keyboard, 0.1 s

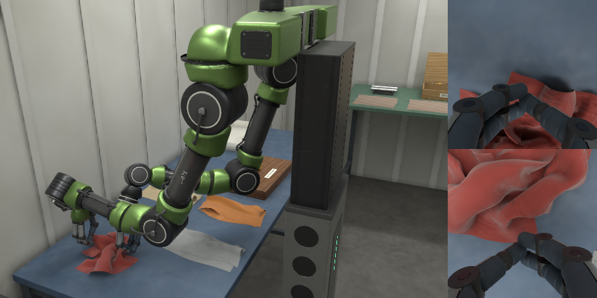R -305 777 1092, 1 100 1, 48 -2 88, 0, tips 0 -4 144, 12 4 146, -12 4 146. L -454 784 1145, -1 100 -1, 39 1 92, 0, tips 0 5 144, 12 -3 146, -12 -3 146. Base. Camera 1690, 0 38 93, 100 1 0

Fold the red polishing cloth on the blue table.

R> a1 f2 L> f1
